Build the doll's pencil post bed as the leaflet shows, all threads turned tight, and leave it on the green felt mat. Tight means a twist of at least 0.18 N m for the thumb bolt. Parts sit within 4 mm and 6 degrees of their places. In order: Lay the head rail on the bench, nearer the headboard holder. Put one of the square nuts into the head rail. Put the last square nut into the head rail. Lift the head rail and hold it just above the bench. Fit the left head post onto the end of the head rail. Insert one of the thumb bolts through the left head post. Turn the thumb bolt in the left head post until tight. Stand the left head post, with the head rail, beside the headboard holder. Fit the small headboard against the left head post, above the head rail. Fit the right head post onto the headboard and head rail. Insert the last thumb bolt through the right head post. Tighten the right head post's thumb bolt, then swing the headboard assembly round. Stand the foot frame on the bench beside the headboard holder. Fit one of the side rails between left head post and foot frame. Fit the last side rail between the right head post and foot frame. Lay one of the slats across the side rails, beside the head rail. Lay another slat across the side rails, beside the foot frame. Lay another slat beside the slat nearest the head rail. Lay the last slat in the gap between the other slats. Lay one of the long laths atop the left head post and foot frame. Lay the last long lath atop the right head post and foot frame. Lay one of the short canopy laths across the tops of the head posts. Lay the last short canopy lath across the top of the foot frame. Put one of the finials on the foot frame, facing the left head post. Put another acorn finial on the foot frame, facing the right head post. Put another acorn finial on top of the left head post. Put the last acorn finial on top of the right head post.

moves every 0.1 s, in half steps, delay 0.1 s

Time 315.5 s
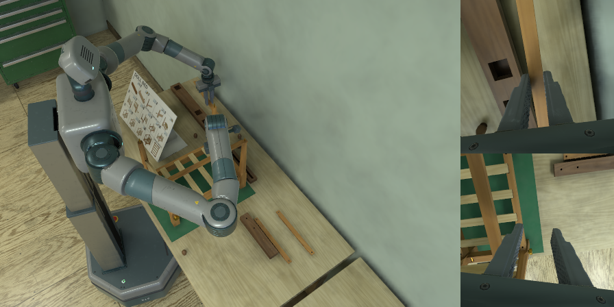C553 R488823470500600499529499404042e490767386 L469897637501600501590499544019e391794645

R567558399500550500500 L468376420500550502500
R565574402500550498500 L469380418500550502500
R562588408498548498500 L473384417500550502500
R560600414498546498500e459532453 L475390417498552502500
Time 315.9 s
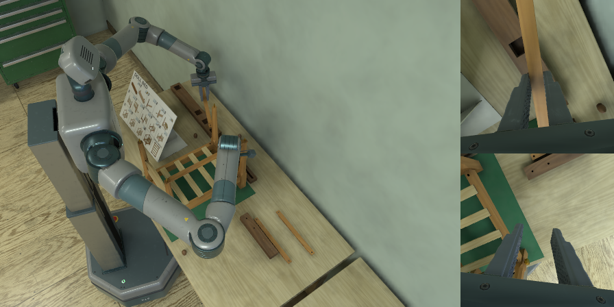C553 R499832454499600500500500400042e481771371 L464877624501600501598499518019e386785649

R561606422498546498500e464530460 L479396415498552502500
R562606426500548498500 L481402413498552502500
R564602430500550498500 L483408412500552502500e530464497
R566598431500550498500 L488412410500552502500
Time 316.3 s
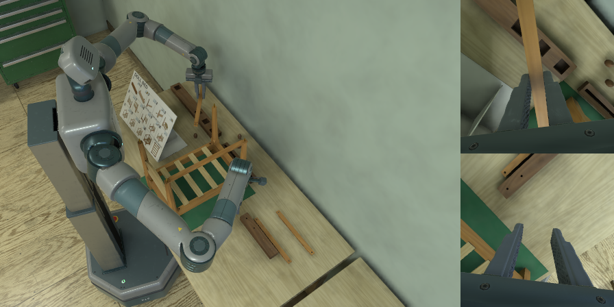C553 R510849441499600499474499403042e474776364 L461860611501600500599499489019e386779650

R568594433500550498500 L490416410500552502500
R567590435500550498500 L492422409500552502500
R567586439500552498500 L494428409498550500500
R567584441498552498500 L496432407498550500500
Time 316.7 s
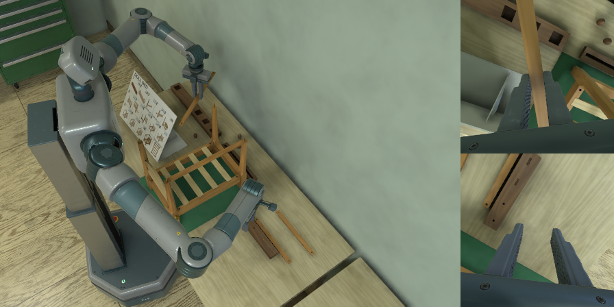C553 R521865429499600500448499415042e472782362 L459847596500600500592500461019e393774649

R567582441498552498500 L498432407498550500500
R567580443500550498500 L502432410500552502500
R567578443500550498500 L504432408500552502500e583464461
R565576443500550498500 L508432408500552500500
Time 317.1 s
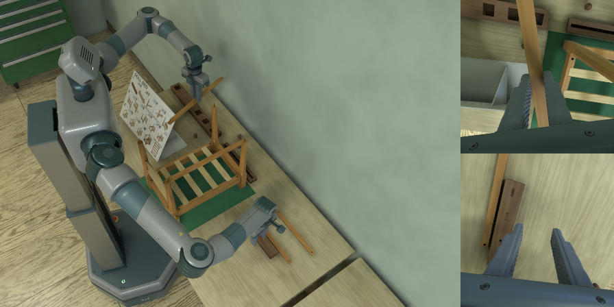C553 R532879420499600500425499434042e472787364 L459836581500600500577500436019e403770645

R564572447498548496500 L510432407500550500500
R553560455498542498500 L514430409500550500500
R542548466498534498500 L516432411500548500500
R533536473500526498500 L519438420498544500500
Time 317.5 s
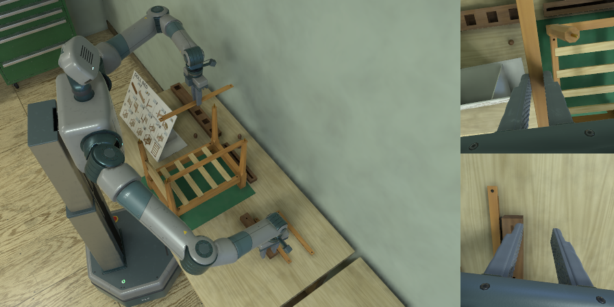C553 R543891410499600500410499456042e475793369 L461825566500600500555500417019e417764638

R529530477500522498500 L517446431498538500500
R518518486 L512460447498530500500
L508470465500520500500
R500500498 L504482480500512500500
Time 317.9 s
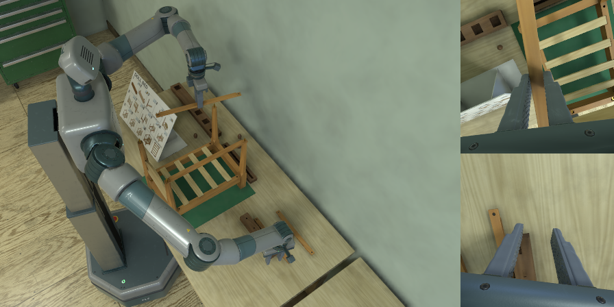C553 R548897406499600500405499469042e476796373 L465816554500600500535500406019e427759630

hold
hold
hold
hold
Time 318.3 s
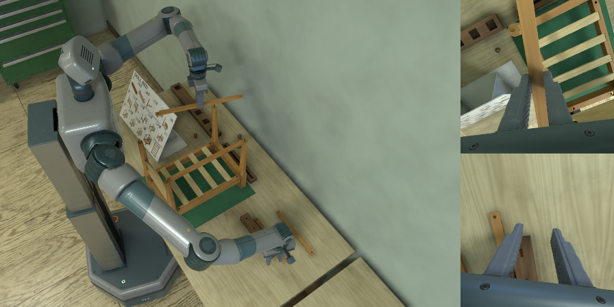C553 R548898406500600500405500469042e476797373 L466814551500600500530500405019e430758627

hold
R498496504 L496500504
R495496506 L493500505
hold
L496500504
hold
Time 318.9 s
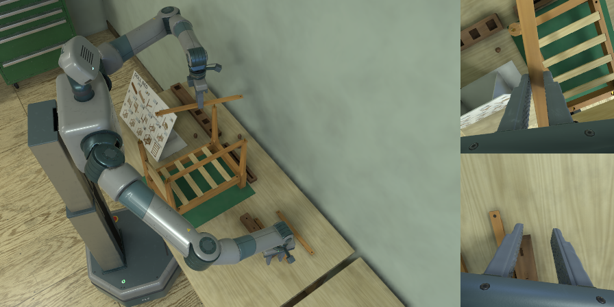C553 R548897406500600500405500469042e476796373 L465814552500600500530500405019e430758628

hold
B499497503
B494488513
B488474528
B482461542
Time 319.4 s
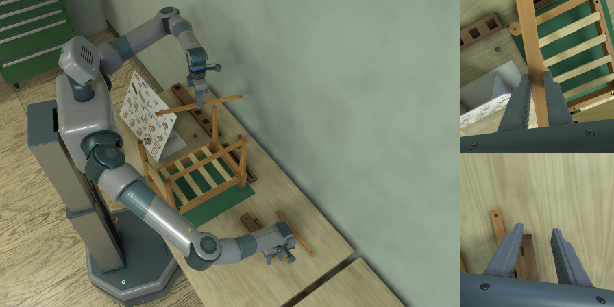C553 R549897408500600500405500468042e478796373 L465814552499600500531500405019e427758627

B478451552
B476447557
B477447557
B479452552
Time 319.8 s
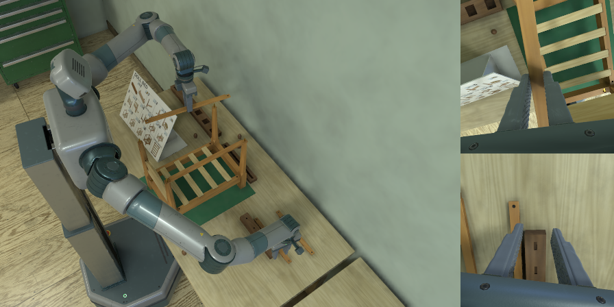C553 R556897414500600500411500455042e491796370 L451814545500600500544500410019e405758614

B483461543
B488474530
B495489514
hold
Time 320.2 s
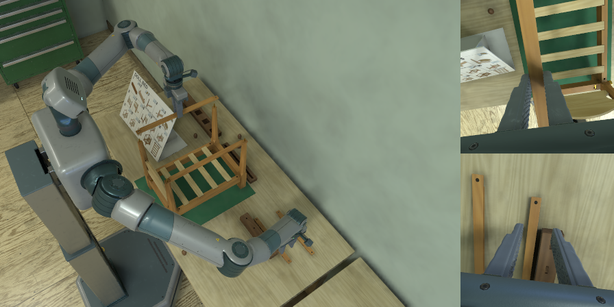C553 R562898421499600500417500444042e503797370 L443814537500600500556500417019e386758601

hold
hold
hold
hold
